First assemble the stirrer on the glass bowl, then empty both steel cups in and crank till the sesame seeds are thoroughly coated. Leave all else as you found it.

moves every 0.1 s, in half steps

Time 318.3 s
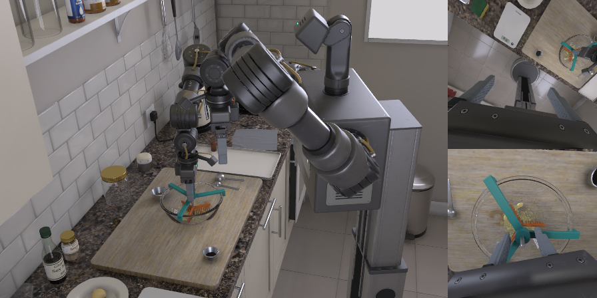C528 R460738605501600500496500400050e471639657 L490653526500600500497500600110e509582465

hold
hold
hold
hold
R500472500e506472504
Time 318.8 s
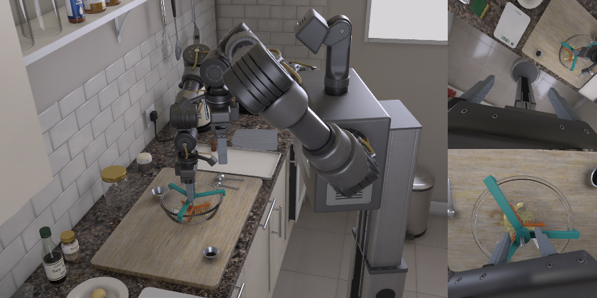C528 R460738605501600500496500400050e471639657 L490653526500600500497500600110e509582465

R500444504500502500496
R504430528500518500500
R509440557500538500500
R511464583500554500500
R512490597500564500500
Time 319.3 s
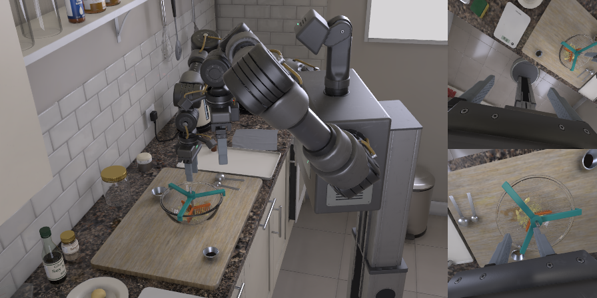C528 R462725617500600500469500405046e477630667 L490653525500600500497500600110e509583465

R512506601500570500500e547508588
R512510595500570500500e548510580
R513512589500568500500e548514572
R511512587500570500500e550520570
R511512583500570500500e551518564
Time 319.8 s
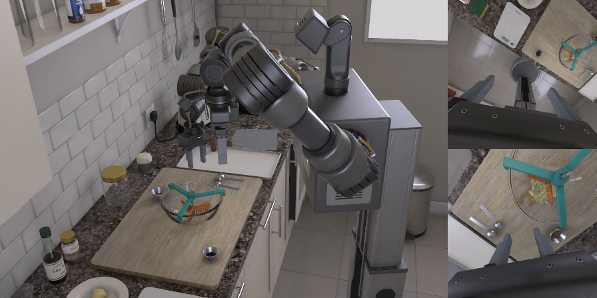C528 R464727638500600500424500435046e489634688 L490653526500600500497500600110e509582465

R511514583500570500500
R509516581500568500500
R509516581500568500500
R510516579500568498500
R510514577500568498500
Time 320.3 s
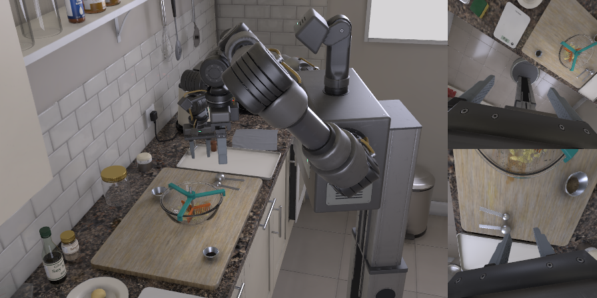C528 R467732660501600499400501495046e502639701 L490653526500600500497500600110e509582465

R510514577502570500500e547516536
R510516577502570500500e547512534
R510516577500568500500
R510516577500568500500
R510518579500570500500
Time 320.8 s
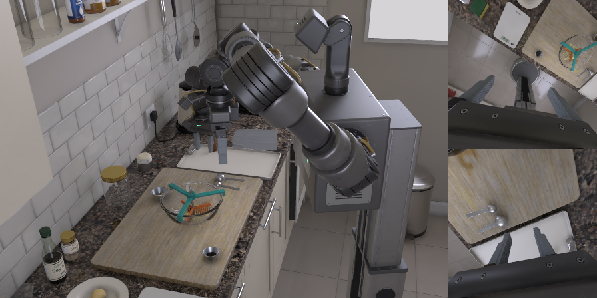C528 R469736680500600499415501553046e515643710 L490653526500600500497500600110e509582465

R510518579502570500500
R510516579502568500500
R509516581502568500500
R511518583500570500500
R511520585500570500500
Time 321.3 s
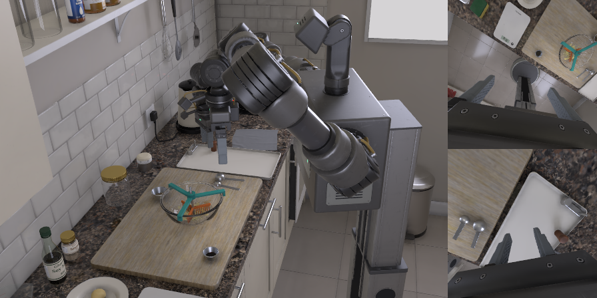C528 R472740700501600500460501592046e524648715 L490653526500600500497500600110e509582465

R511522587500568500500e529508512
R511522591502568500500e521506510
R510522595502568500500e514506505
R512522597502568500500e510512505
R511522589502558500500e504512504
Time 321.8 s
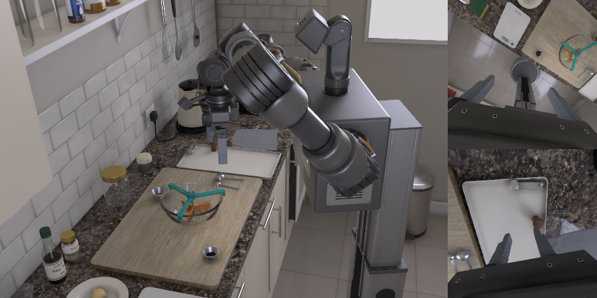C528 R475746723501600500518500598046e529651717 L490653526500600500497500600110e509582465

R510518575500546502500
R506510545500526502500
R503502518502510500500
hold
hold
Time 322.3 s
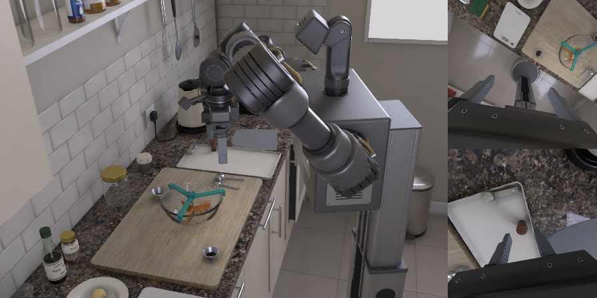C528 R476748731500600500534500594046e529652717 L490653526500600500497500600110e509583465

hold
hold
hold
hold
hold
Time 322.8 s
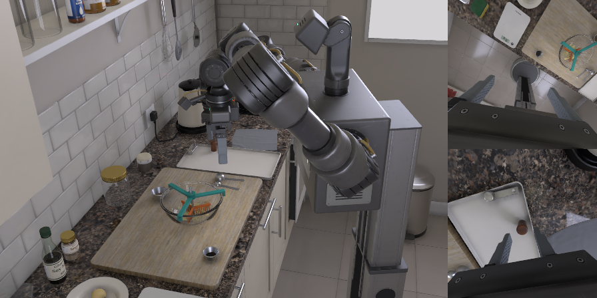C528 R476748731500600500534500594046e529652717 L490653526500600500497500600110e509583465

R502518496
R504538496
R504548498
R502546500
R500542500
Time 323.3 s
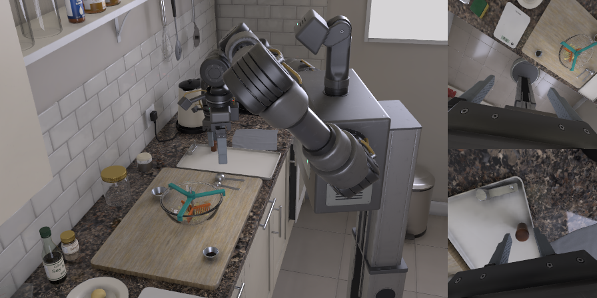C528 R476757731500600500534500594046e527655716 L490653526500600500497500600110e509583465

R500536500
R500522500
hold
hold
hold
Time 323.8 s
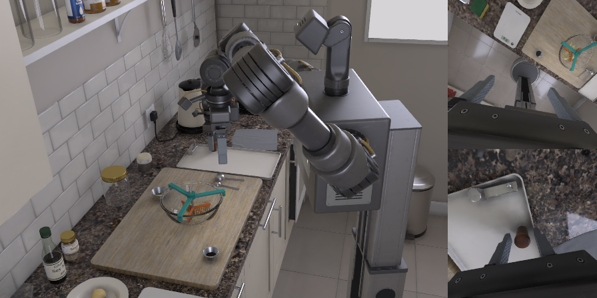C528 R476761731500600500534500594046e525657716 L490653526500600500497500600110e509583465

R500500500500500500460
R500500498500500500460
R500500498500500500460
R500498500500500500460
R500498500
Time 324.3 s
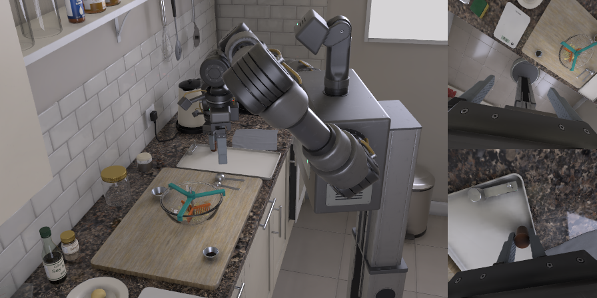C528 R476761731500600500534500594026e525657716 L490653526500600500497500600110e509583465

hold
hold
hold
R500496500
R498476500
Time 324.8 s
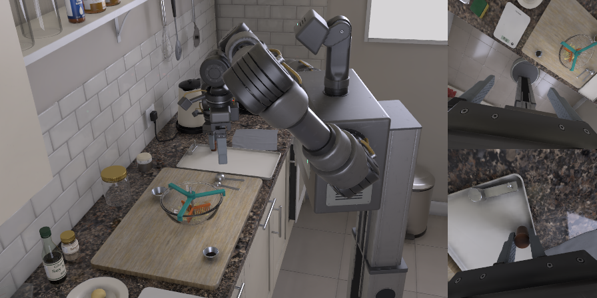C528 R476760731500600500534500594026e525657716 L490653526500600500497500600110e509583465

R492452503
R467442513
R440444523
R415454531
R409466535
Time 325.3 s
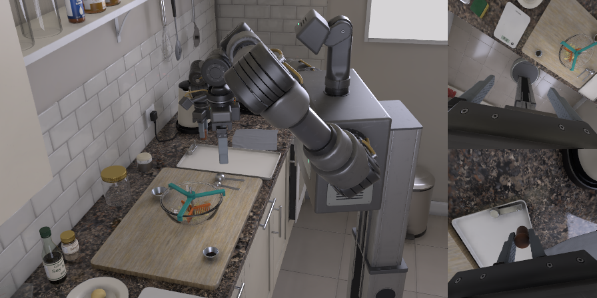C528 R464748735500600499534500594026e517654712 L490653526500600500497500600110e509583465

R419478531
R436484525
R465490515
R485494507
hold
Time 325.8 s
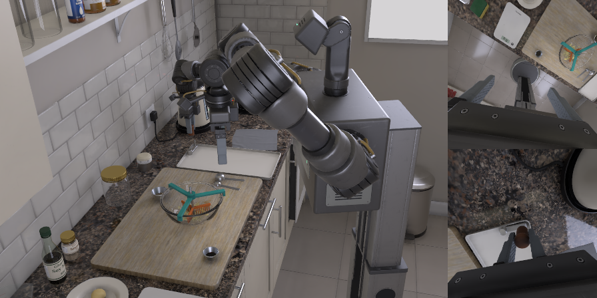C528 R452745739500600500534500594026e497658698 L490653526500600500497500600110e509583465

hold
R502500500
hold
hold
hold
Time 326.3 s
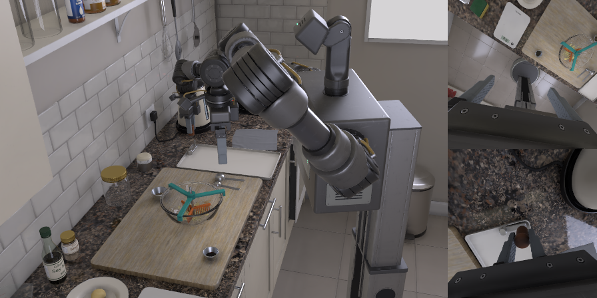C528 R453745739500600500534500594026e497658698 L490653526500600500497500600110e509583465

hold
hold
hold
hold
hold
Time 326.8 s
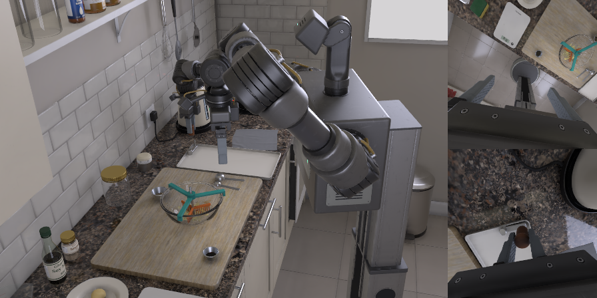C528 R453745740500600500534500594026e497658698 L490653526500600500497500600110e509583465

hold
hold
hold
hold
hold
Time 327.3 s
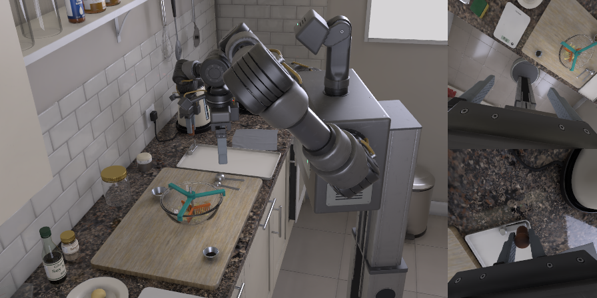C528 R453745740500600500534500594026e497658698 L490653526500600500497500600110e509583465

hold
hold
hold
hold
hold
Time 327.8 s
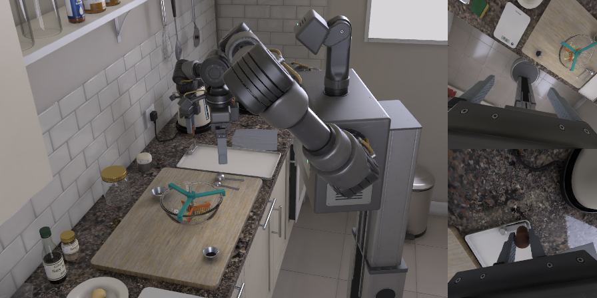C528 R453745740500600500534500594026e497658698 L490653526500600500497500600110e509583465

hold
hold
hold
hold
hold
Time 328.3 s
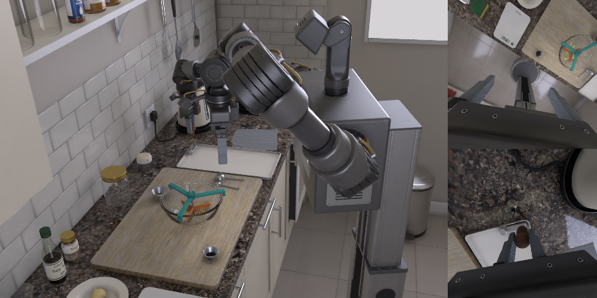C528 R453745740500600500534500594026e497658698 L490653526500600500497500600110e509583465

hold
hold
hold
hold
hold
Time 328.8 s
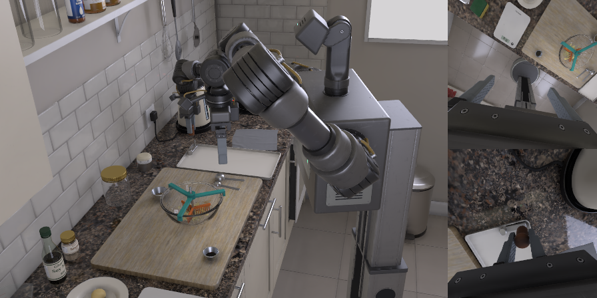C528 R453745740500600500534500594026e497658698 L490653526500600500497500600110e509583465

hold
hold
hold
hold
hold
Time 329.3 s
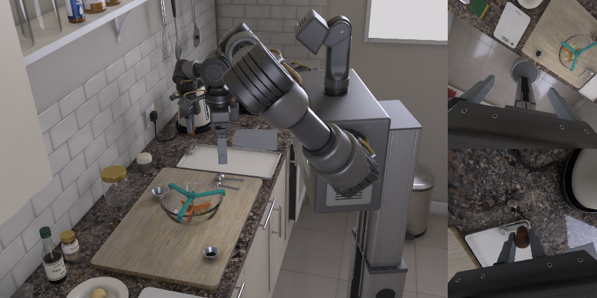C528 R453745740500600500534500594026e497658698 L490653526500600500497500600110e509583465

hold
hold
hold
hold
hold
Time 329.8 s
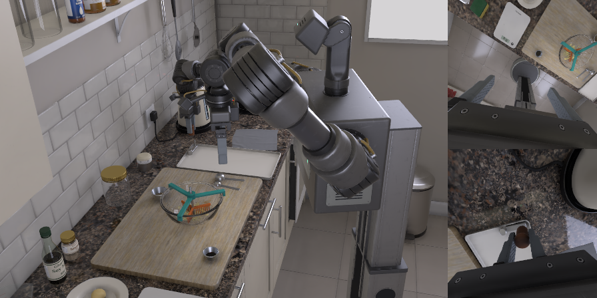C528 R453745740500600500534500594026e497658698 L490653526500600500497500600110e509583465

hold
hold
hold
hold
hold
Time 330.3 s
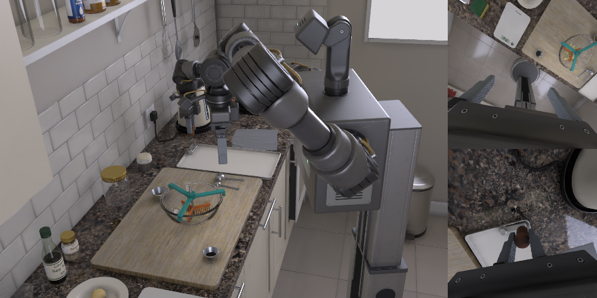C528 R453745740500600500534500594026e497658698 L490653526500600500497500600110e509583465

hold
hold
R512516495
R521530490
R519534492
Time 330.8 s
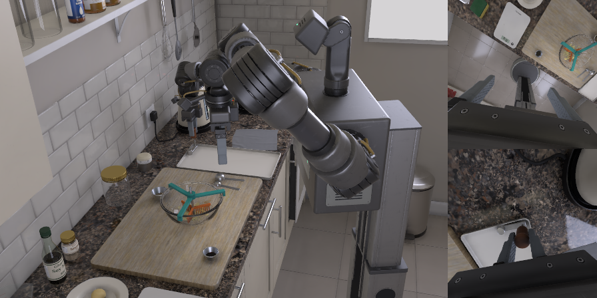C528 R455749738501600500534500594026e500658701 L490653526500600500497500600110e509583465

R508528497
R500522498
R498520498
R498520498
R500524498
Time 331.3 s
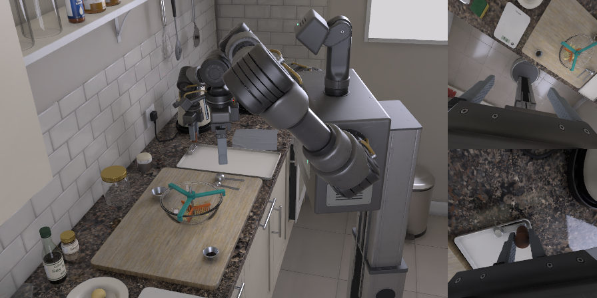C528 R456753738500600501534499594026e501661701 L490653525500600500497500600110e509583465

R500528500
R500532500
R500536500
R500538500
R500538500
